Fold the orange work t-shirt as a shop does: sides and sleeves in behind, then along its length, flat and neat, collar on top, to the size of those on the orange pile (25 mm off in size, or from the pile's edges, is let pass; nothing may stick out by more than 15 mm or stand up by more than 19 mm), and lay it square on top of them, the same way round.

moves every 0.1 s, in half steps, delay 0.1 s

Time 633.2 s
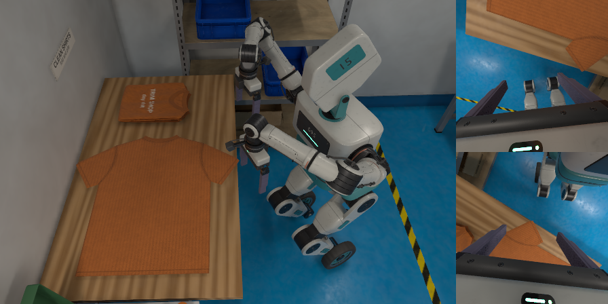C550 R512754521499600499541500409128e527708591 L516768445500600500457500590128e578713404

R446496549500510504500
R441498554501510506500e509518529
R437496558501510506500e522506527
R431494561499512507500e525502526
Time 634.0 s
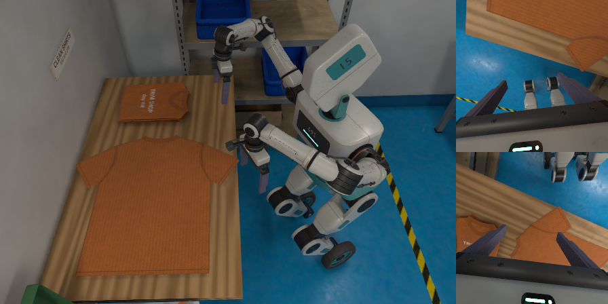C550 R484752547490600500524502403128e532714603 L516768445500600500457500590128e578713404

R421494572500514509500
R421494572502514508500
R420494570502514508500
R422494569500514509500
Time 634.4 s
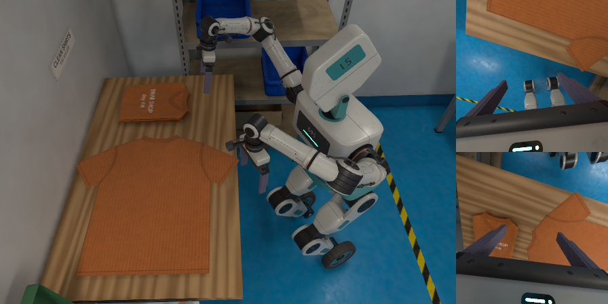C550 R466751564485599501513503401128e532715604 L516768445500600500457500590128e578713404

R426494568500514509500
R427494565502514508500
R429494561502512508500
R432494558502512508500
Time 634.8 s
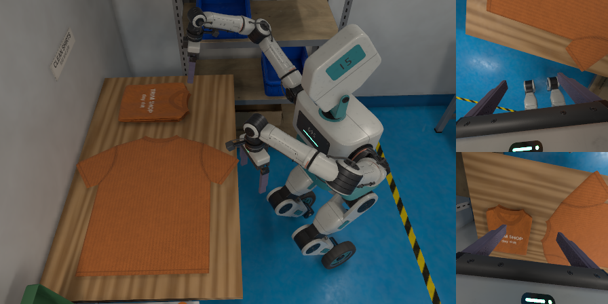C550 R450750579480598502503503400128e528716602 L516768445500600500457500590128e578713404

R438494555502512508500
R443496548502510508500
R455496536501508506500
R471496522
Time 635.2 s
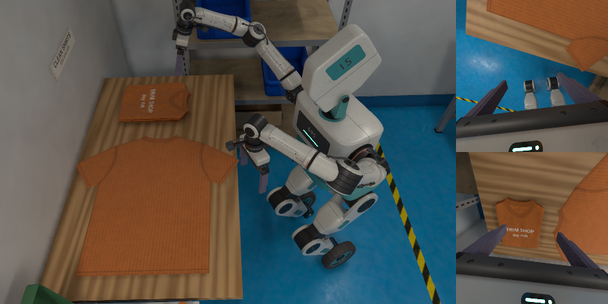C550 R438749592476597504494503400128e522716596 L516768445500600500457500590128e578713404

R481496511502502504500e485510492
R482496504e480524496
R484498508502502504500e473536499
R489502514501504502500e474538501
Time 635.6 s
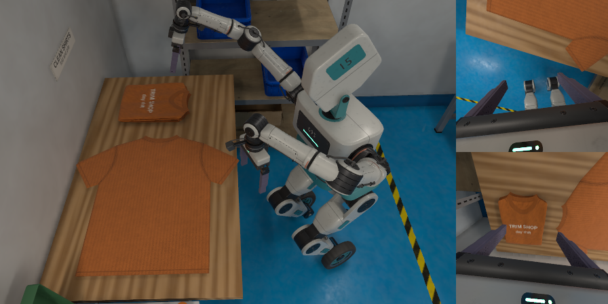C550 R433748594474596505493503400128e516720592 L516768445500600500457500590128e578713404

R495504513498504501500e486524502
hold
R500498500
hold
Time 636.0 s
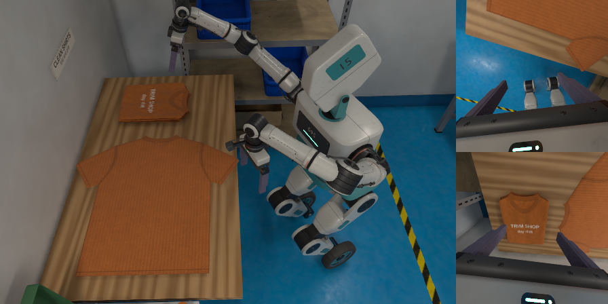C550 R433749596474596505491502400128e514724593 L516768445500600500457500590128e578713404

hold
hold
R500496500 L500496500
R500484500e500486500 L500484500e500484500
R500470500e499470503 L500470500e500468500
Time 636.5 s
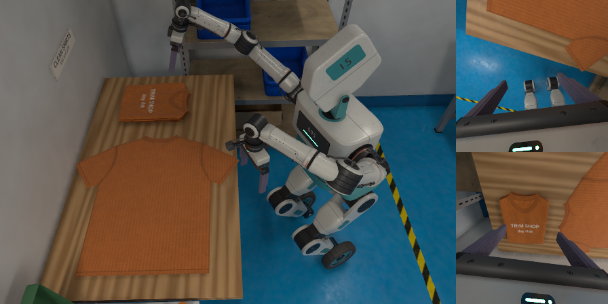C550 R433748596474596505491502400128e514723592 L516767445500600500457500590128e578713404

R500458500e499458498 L500460500e500460500
R500450500e498452490 L500452500e501458502
R500452500e498454492 L500450500e499458503
R500458500e499458498 L500458500e500458500
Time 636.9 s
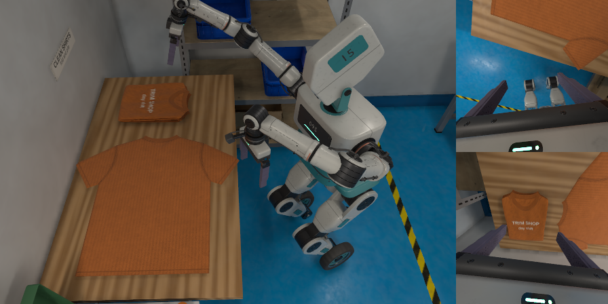C550 R433738596474596505491502400128e514714591 L516757445500600500457500590128e578705404

R500460500e500460500 L500460500e500458500
R500460500e500460500 L500460500e500460500
R500460500e500460500 L500460500e500460500
R500462500e500460500 L500462500e500460500
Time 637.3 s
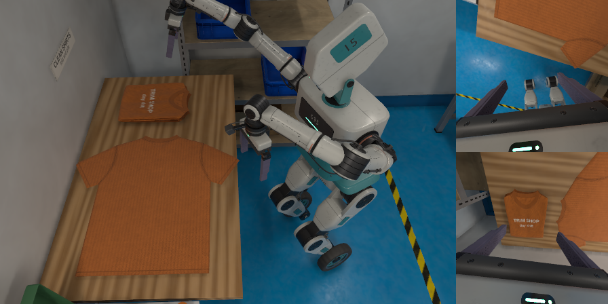C550 R433729596474596505491502400128e514705591 L516748445500600500457500590128e578695405

R500462500e500462500 L500462500e500462500
R500462500e500462500 L500462500e500462500
R500470500e501466506 L500470500e499464498
R500482500e501476513 L500482500e500472496
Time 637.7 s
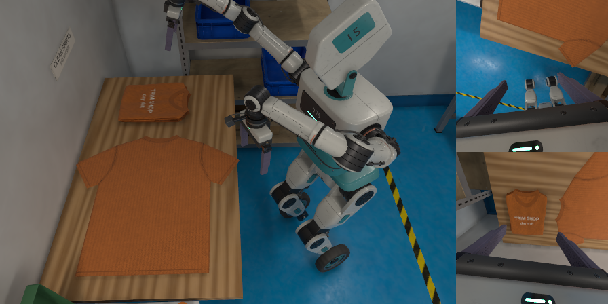C550 R433720596474596505491502400128e514696591 L516739445500600500457500590128e578686405

hold
hold
L500500500
hold
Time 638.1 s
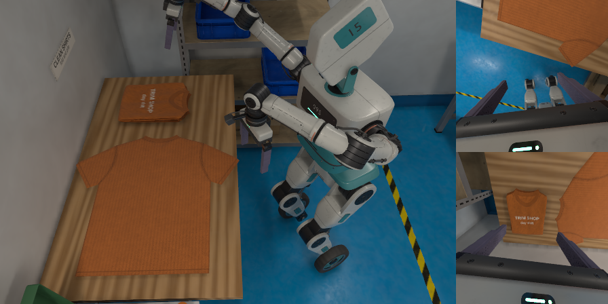C550 R433719596474596505491502400128e514694593 L516738445500600500457500590128e578683404

R500498500
B500500502
B500500509
B501500519
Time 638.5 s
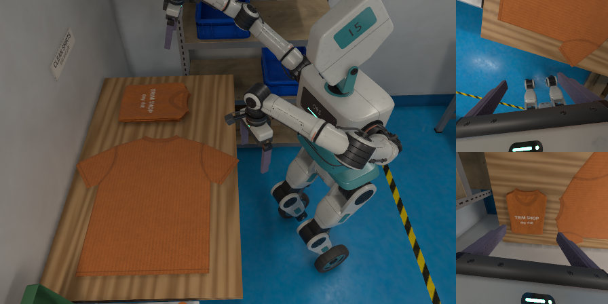C550 R432719594474596504492502400128e513694592 L517738444500600500456500590128e579683404

B501500530
R498500496 B502500540
R498498496 L501500497 B502500548
R498498496 B502500556
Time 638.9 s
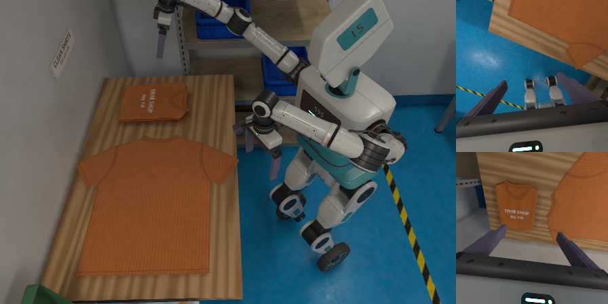C550 R423719576473596502502502400128e506694584 L523738435500600500447500585128e587683402

R501500497 B503500563
B503500569
R499500498 B503500573
L502500499 B503501575
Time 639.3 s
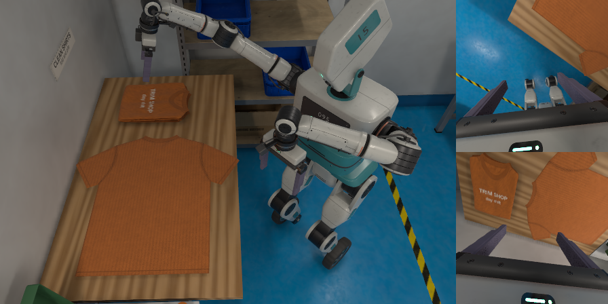C550 R411719536474596497522502402128e492693562 L537738419500600500431500572128e606683399

B503501577
B503500577
B503500574
B503500571
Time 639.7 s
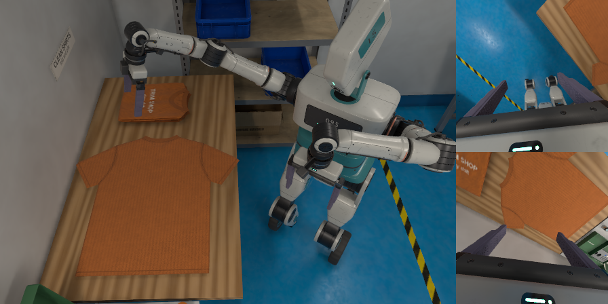C550 R409719488475596491544503410128e481693531 L559738403500600500416500554128e631683400

B503500567
B502500561
R499500503 B502500553
B502500545
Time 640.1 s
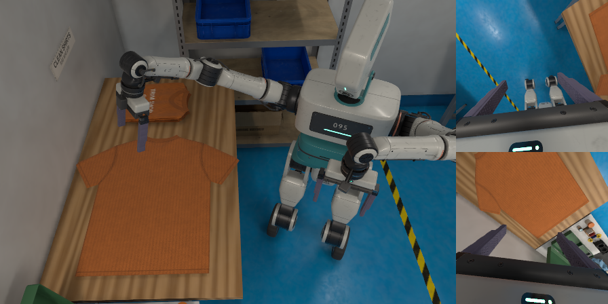C550 R416719444478596485563503422128e477693498 L582738395500600500406500534128e655683408

L498500501 B501500536
R498500501 B501500526
L498498501 B501500515
R497500503 L496498502 B502500505
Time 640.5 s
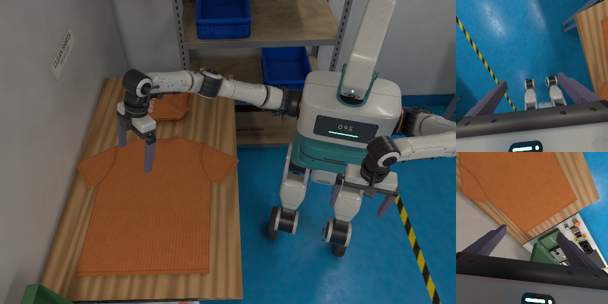C550 R422719428479596484569503428128e478693488 L590738393500600500404500526128e662683412

B509500500
B523500500
B537500501
B548500500
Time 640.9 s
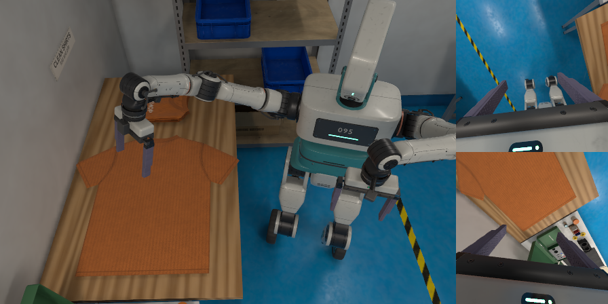C550 R420718422479596483569502428128e476693483 L589738387500600499403500526128e661683408

B555500500
B556500500
B552500501
B544500501
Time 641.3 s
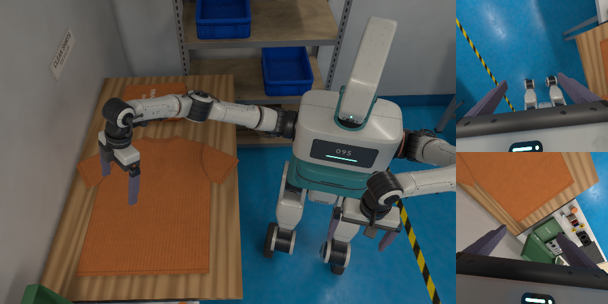C550 R413719398479596483569502428128e470693461 L582738363500600500403500526128e655683386

B532500500
B518500500
B505500499
L502498504 B500500494
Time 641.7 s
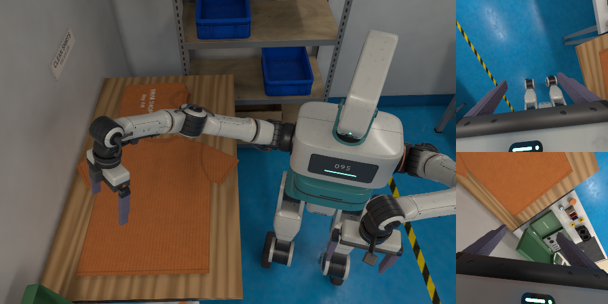C550 R410719385479596484570503428128e467693445 L579738350500600500403500526128e651683371

B501500486
B504500478
R497502499 B506500470
R499500503 L498500501 B507500463
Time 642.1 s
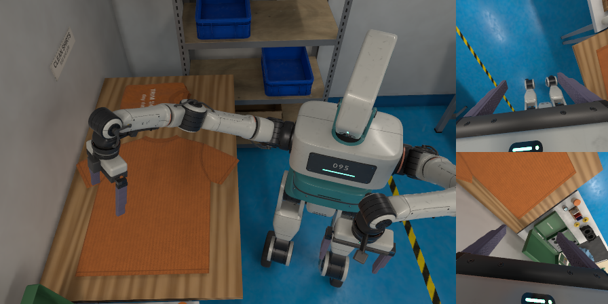C550 R407719395478596484566503425128e466693450 L574738351500600500405500531128e647683368

B508500456
R499500503 B510500450
B511499444
B512499439
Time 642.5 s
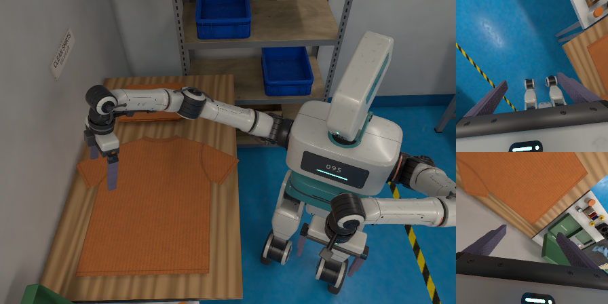C550 R398719419476596488554502416128e464693464 L557738351500600500410500544128e633683359

L498500501 B512499434
B513499430
R501500502 B513499427
B514499424
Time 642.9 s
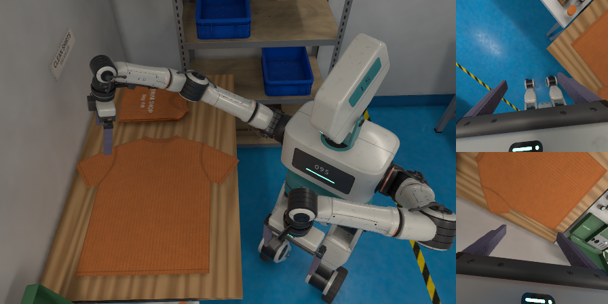C550 R391719456474596493535502407128e466693486 L532738356500600500421500562128e609683348

B515499421
B515499420
L498500501 B515499419
B515499419
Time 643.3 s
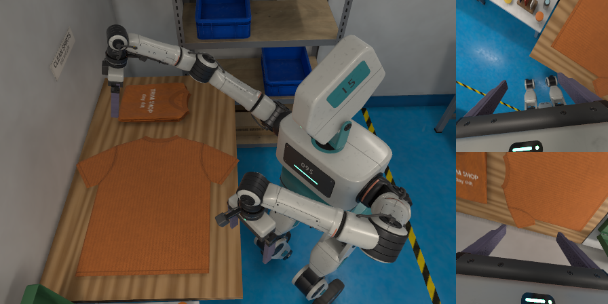C550 R394719500473596499511502401128e473694510 L506738368500600500439500579128e579683341

B514499421
B514499423
B514499424
B513499427
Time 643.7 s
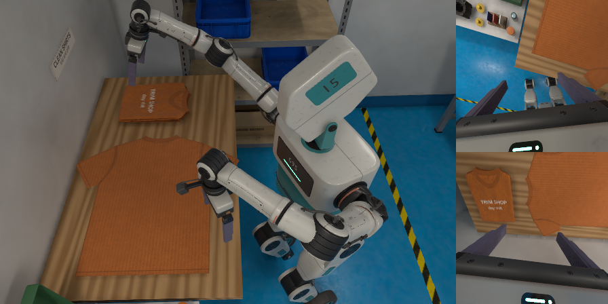C550 R408719541474596506487502401128e487694532 L484738387500600500460500592128e548683343

B513499432
B512500436
L501500497 B511500441
B510499446
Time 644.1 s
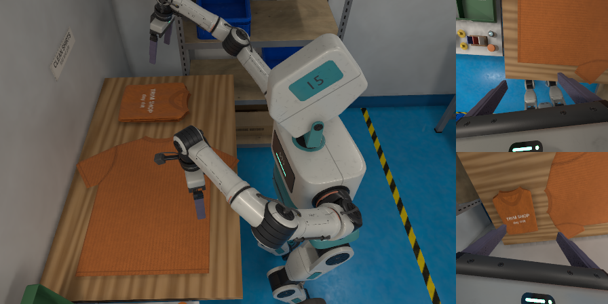C550 R427719573476596511466502406128e503694548 L469738406500600500481500598128e521683350

R499500498 B509499453
B507500459
B506500466
B505500473
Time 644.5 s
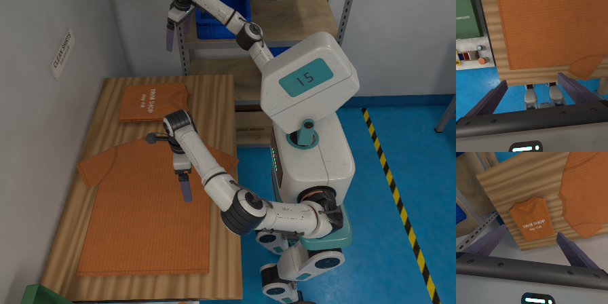C550 R443719592477596514453502412128e516694557 L461738421500600500495500600128e504683358

B504500481
R497500499 L499500498 B502500489
R497498497
hold
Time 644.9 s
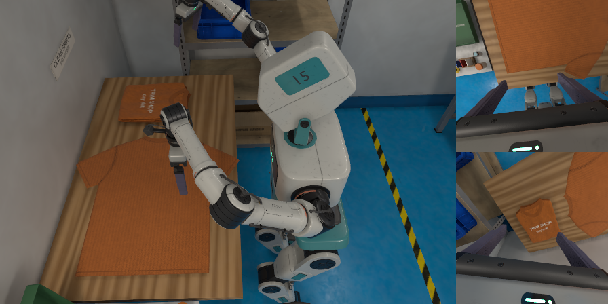C550 R449719598478596515449502414128e521693560 L459738426500600500500500600128e497683362

hold
L500500500
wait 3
R501500502
R504498505500502500500
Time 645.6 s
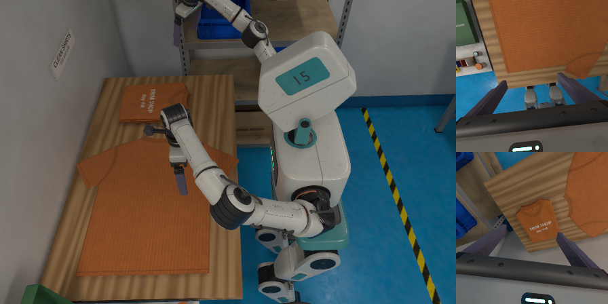C550 R449719598478596516449502414128e521693560 L459738426500600500500500600128e497683362

R508494507503506501500
R512492512503508501500
R517492517503510503500
R520492519503512503500e522494510
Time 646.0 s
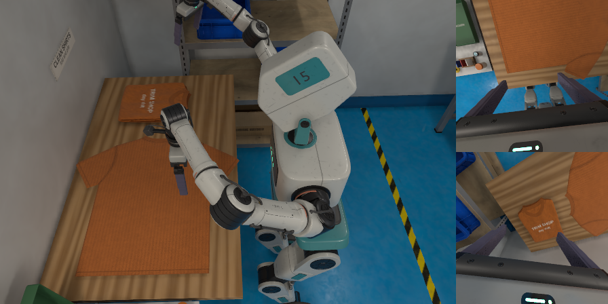C550 R450718600478596518446503416128e522693560 L459738426500600500500500600128e497683362

R524490524503514503500e523490507
R527490525503518503500e526492508
R531494530503520503500e529496511
R537496531503520503500e533498513
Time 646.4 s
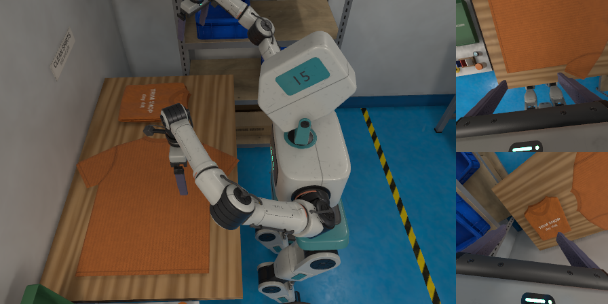C550 R457715605479595524435504424128e529692563 L459738426500600500500500600128e497683362

R539500532503522503500e535500514
R542504533502524504500e537502514
R544510533502526504500e540504515
R546518532502526504500e545508517
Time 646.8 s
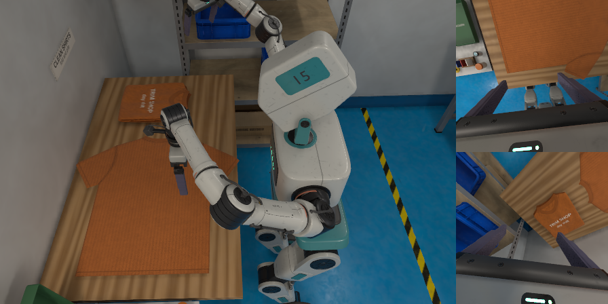C550 R465716612480594529424504435128e536692565 L459738426500600500500500600128e497683362

R545526530500528504500e543512517
R543534526497528503500e541516516
R543544522495526503500e541518516
R541552516493526503500e541522516
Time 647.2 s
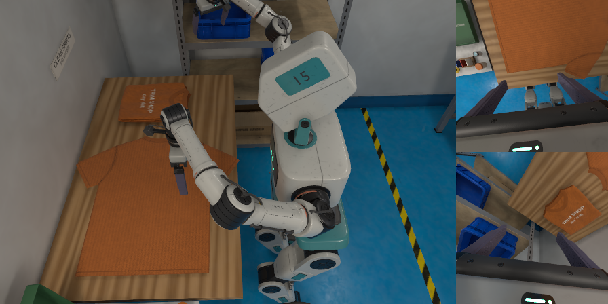C550 R475721618484593532412501453128e545694569 L459738426500600500500500600128e497683362

R536560510493526503500e539528517
R529570502492526502500e535530514
R523578492490524502500e529532515
R516584482488522503500e527540516
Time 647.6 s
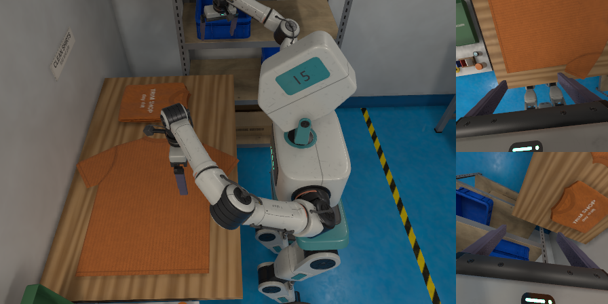C550 R483735621488595530404497471128e554701573 L459738426500600500500500600128e497683362

R509588472486520502500e522542514
R501590460485518500500
R494590445485516500500
R487588433485512500500e505546511
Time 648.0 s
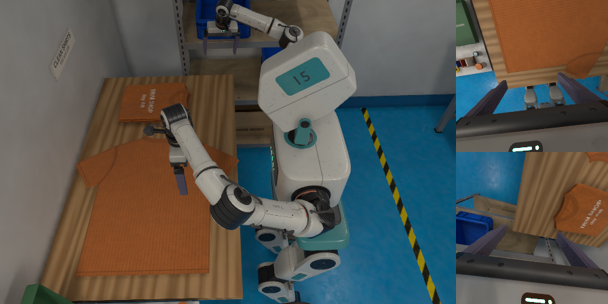C550 R484754614490597522401492488128e560710576 L459738426500600500500500600128e497683362

R482586423485510500500e496548511
R477582413485508500500e491546509
R475574404484506499500e485542507
R475566395484506499500e483538506
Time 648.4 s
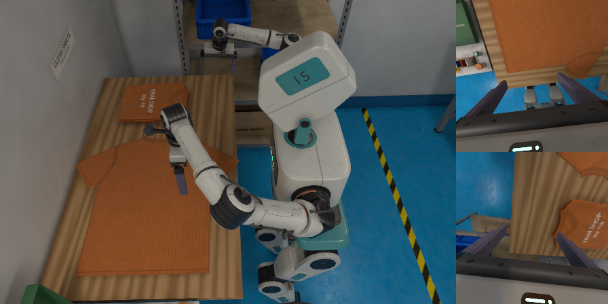C550 R480773597490599512401490497128e560720578 L459738426500600500500500600128e497683362

R476558392487504500500e478534506
R479548388487500500500e477528502
R483542387488500499500e471522500
R490536388490498498500
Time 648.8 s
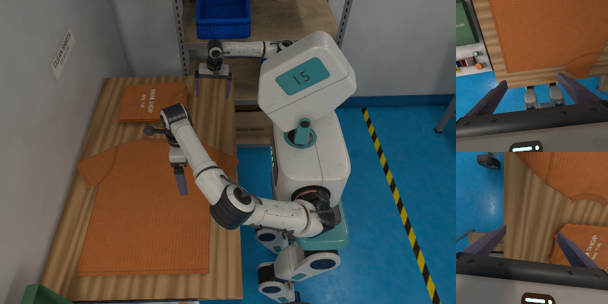C550 R474786573491600502400491501128e555727579 L459738426500600500499500600128e497683362

R495528390490498498500
R502522395492498497500e471514498
R507518402495496498500e470500496 Le500496500
R512516408497496497500e472494497
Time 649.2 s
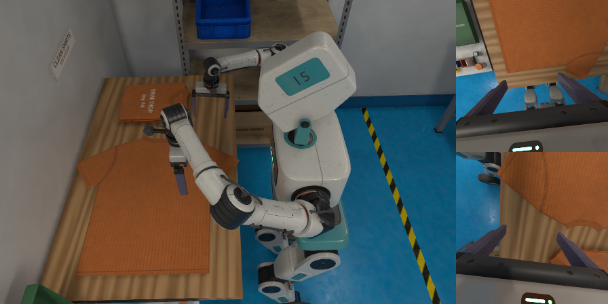C550 R473794546493600496400493500128e547731578 L459738426500600500500500600128e497683362

R519512403e467490495 Le500498500
R525510420498498496500e471488496 Le501500502
R528510436498498496500e480492494
R530508446500498496500e480488494 Le501500502
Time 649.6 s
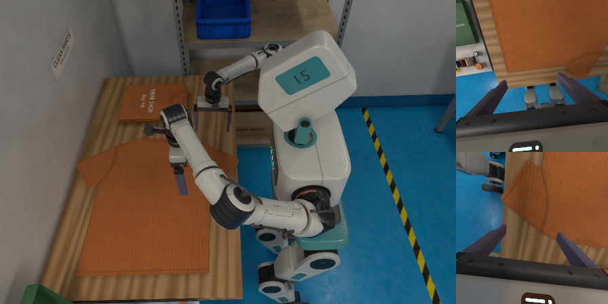C550 R476796530494600495400494498128e541730577 L459738426500600500499500600128e497683362

R531506453e481486493
R530504460501500497500e487484495
R531506468503500497500e484484494
R530504475503500497500e486482493
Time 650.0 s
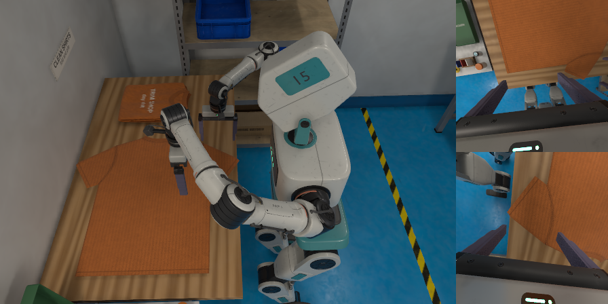C550 R483798519496600496400496498128e537727576 L459738426500600500500500600128e498683362

R528504480503500497500e489488496
R524502485503500497500e493488499
R521502488e494488496
R517502490502502499500e497488499
